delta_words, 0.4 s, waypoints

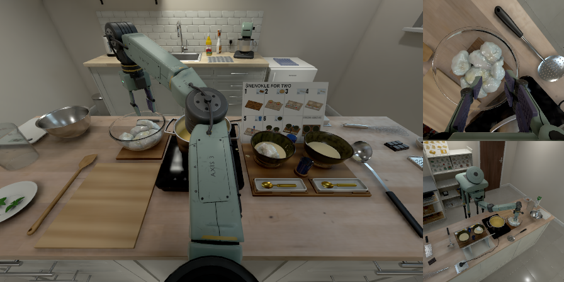R -270 302 560, -3 100 4, 72 0 69, 45. Base. Head 0 40. Camera 459, 0 64 77, 100 0 0

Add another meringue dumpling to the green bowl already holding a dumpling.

R right 6 down 49 away 9 tipnear 2 ccw 2 tipright 2 B500500500
